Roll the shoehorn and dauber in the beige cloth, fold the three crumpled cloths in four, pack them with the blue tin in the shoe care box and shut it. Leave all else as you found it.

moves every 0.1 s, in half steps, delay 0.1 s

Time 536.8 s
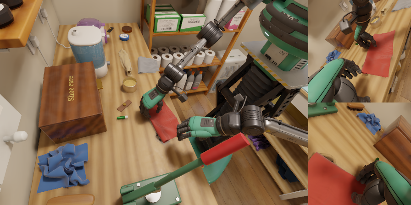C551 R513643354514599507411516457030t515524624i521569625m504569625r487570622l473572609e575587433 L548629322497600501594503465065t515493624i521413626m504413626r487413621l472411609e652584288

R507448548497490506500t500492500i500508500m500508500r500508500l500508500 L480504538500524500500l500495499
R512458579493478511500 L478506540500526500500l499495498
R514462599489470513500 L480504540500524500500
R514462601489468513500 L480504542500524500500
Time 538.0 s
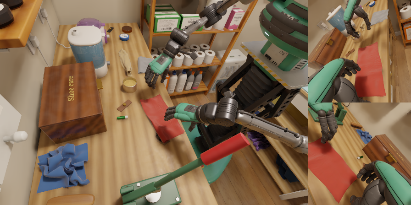C551 R517626384497600497428496431046t515516624i521577625m504577625r487578622l473580609e583580472 L540631336498600502577503437080t515501624i521406625m504406626r487405621l472404607e637585290

R514492525498500502500 L469520537498524500500
R517492533496500504500 L461524550498532500500
R517492535496500504500 L463526550498532500500
R517490533496500504500 L462526548498530500500
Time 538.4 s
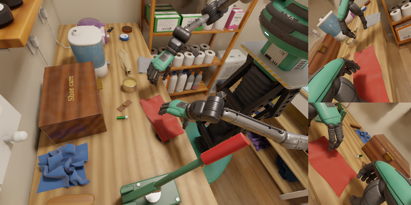C551 R520625390495600495428493431046t515516624i521577625m504577625r487578622l473580609e587578479 L533635345498600501564502423090t515506624i521401625m504401626r487400621l472400605e626586295

R517490531496500502500 L462526546500530502500
R519490530496500502500 L462524548500530502500
R517492529496500502500 L464528546500530502500
R512494519 L473536535498520500500
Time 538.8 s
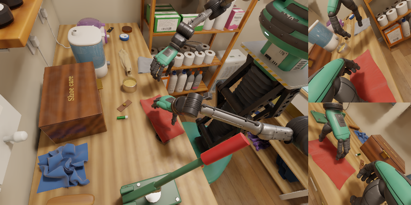C551 R523623396493599493428490431046t515516624i521577625m504577625r487578622l473580609e591573486 L526641354498600501546502411090t515506624i521401625m504400626r487400621l472400605e614585302

L486546519
L495542509
L500532502
L500516500
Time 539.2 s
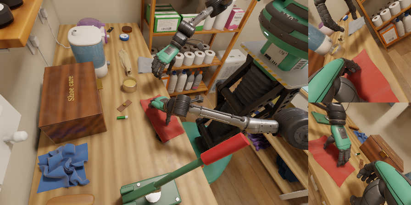C551 R523623397493599493428490431046t515516624i521577625m504577625r487578622l473580609e592572487 L524649357498600501543501410090t515506624i521401625m504400626r487400621l472400605e610585307

L502506498
L501502490500496500500
L502502482500490500500
R500500500 L503502472500484500500
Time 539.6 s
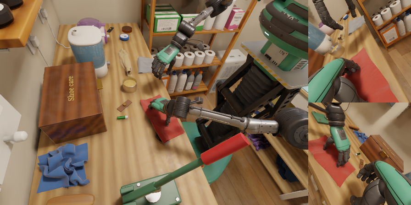C551 R524623397493599493428490431046t515516624i521577625m504577625r487578622l473580609e592572487 L524649355498600501545502411090t515506624i521401625m504400626r487400621l472400605e611586306

L505502465500478500500m500501499
L502502460500470500500
L500502460500466500500
L498502460500462500500
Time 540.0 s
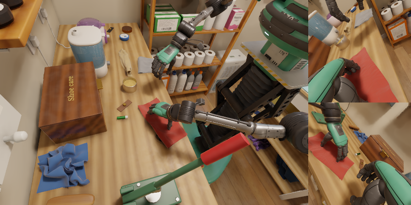C551 R524623397493599493428490431046t515516624i521577625m504577625r487578622l473580609e592572487 L524649349498600500561502421089t515505624i521401625m504401625r487400621l472400605e616587303

L497502464500460500500m500500501
L495502468500460500500
L495502472500460502500
L496502478500458502500
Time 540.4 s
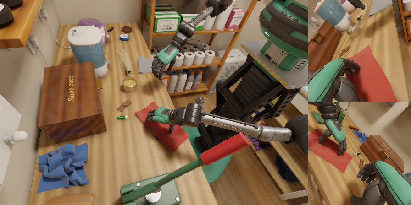C551 R524623397493599493428490431046t515516624i521577625m504577625r487578622l473580609e592572487 L523649343498600500580502440090t515505624i521401625m504401625r487400621l472400605e621589303

L496502484500458500500
L497502490500458500500t501501500
L499502494500458500500
L502502498500458500500
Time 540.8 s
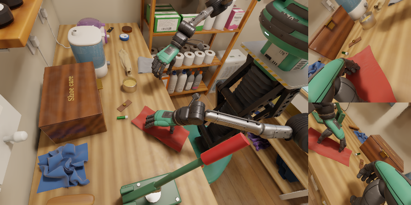C551 R524623397493599493428490431046t515516624i521577625m504577625r487578622l473580609e592572487 L522649340498600499593502464090t514506624i521401625m504401626r487400621l472400605e626592308

L504502500500458500500m500500499
L506502499500458500500e519512532
L508502499498458502500t502499500e514508523
L508502501498460502500e509504513
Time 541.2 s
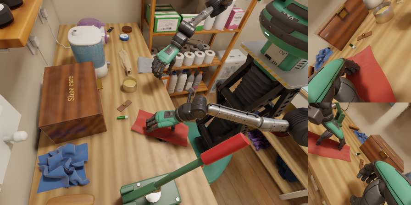C551 R524623397493599493428490431046t515516624i521577625m504577625r487578622l473580609e592572487 L523649340498600498600502492091t514507624i521401625m504401625r487400621l472400605e629594314

L510502503500462500500e507504509
L510502503500466500500m500500501e505502506
L512502503500468502500t502499501e504502502
L512502503500470502500e502500498
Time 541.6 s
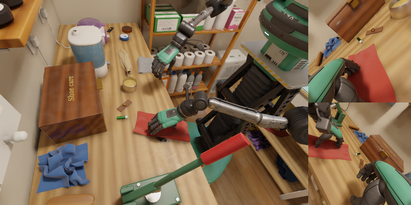C551 R524623397493599493428490431046t515516624i521577625m504577625r487578622l473580609e592572487 L525649341499600498599502515090t515506624i521401625m504401625r487400621l472400605e630594315

L512502503500474500500e498500496
L508502501500484500500t503499500e498500498
hold
Lt503500500
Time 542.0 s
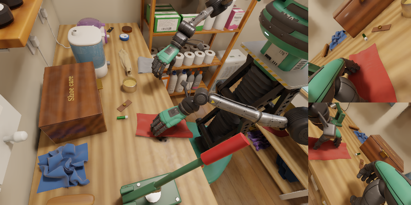C551 R524623397493599493428490431046t515516624i521577625m504577625r487578622l473580609e592572487 L526649341499600498596502526089t515505625i521401625m504401626r487400621l472400605e629594315

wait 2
L500504500502498498500
L500504498504496496500
L500504498504488496500e489496495
L502504496502480498500e485494491
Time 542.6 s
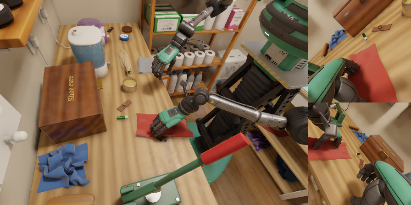C551 R524623397493599493428490431046t515516624i521577625m504577625r487578622l473580609e592572487 L526649342501600499596500528090t516506625i521401625m504401625r487400621l472400605e628594315

L501504494500476498500t499500500e483494490
L503504494500474498500t498500500m499500500e483494494
L503504494500472498500
L504504496500474498500e488498505
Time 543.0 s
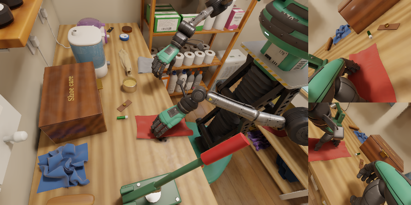C551 R524623397493599493428490431046t515516624i521577625m504577625r487578622l473580609e592572487 L526649341501600499591500542090t516506625i521401625m505400625r487400621l472400605e625593314

hold
L502502496500492500500
L502496498m498501501e499496490
L504486498502500502500t500498500i500503500m499504501r500503500l500498499e500494480
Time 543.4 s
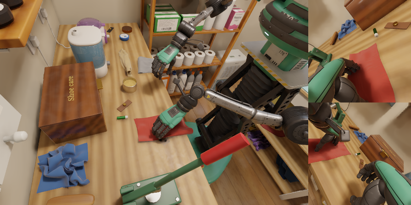C551 R524623397493599493428490431046t515516624i521577625m504577625r487578622l473580609e592572487 L526649341501600499586500551090t515506625i521401625m504400625r487400621l472400605e624593314

L510462495499508506500t500495501i500503501m500502500r500506500l500502501e513494467
R502502498t500497500i500503500m500503500r500503500l500502500 L519444492497518510500t500486502i500507501m501504500l500505503
R508506483496502500500t500492500i500508500m500508500r500508500l500507500 L527450487497528512500t500500499i500501500m501501500r500502500l500498499
R517514466492504501500 L531466483499532512500t500498499i500506499m500506500r500506500l500501500
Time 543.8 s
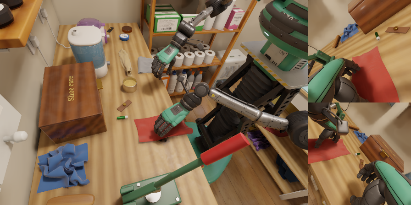C551 R524623396493599492428490432049t515515624i521579625m504579625r487579622l473581609e592573487 L529642340496600498590505543077t515497626i521406626m504404626r487406621l472402606e629592306

R522518456490506501500l500505500 L533478483501534512500t500496498i500507499m500510499l500504502
R520518454490506503500 L533482483503532512500t500495500i500502500m500503499r500503500l500507503
R520518454488506503500 L533482483503532512500t501481500i500508501m500506500r500503500l500507503
R520518456488506501500 L531480483503534512500t500499500i500503500m500502501l500503501
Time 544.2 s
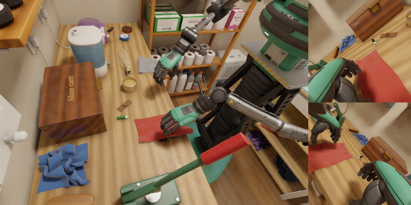C551 R527626388491599486425484435061t515509624i521585625m504585625r487585622l472588609e596580481 L535637336487599501597513522068t515494625i521410626m504411625r487410621l472407608e638587293

R520518456490506501500 L533482485503534512500t500495500l500503501
R518518458490506501500 L531482485503532512500t500506499i500499499m500501500
R513512473e514516481 L521490490503520508500
Re503504494
